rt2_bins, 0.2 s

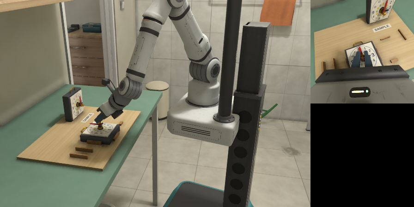R 371 397 91, 71 -4 -71, -5 -100 0, 12. Camera -309 1289 626, 40 -83 -39, -90 -43 -1

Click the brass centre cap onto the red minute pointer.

0 128 128 127 128 128 128 255
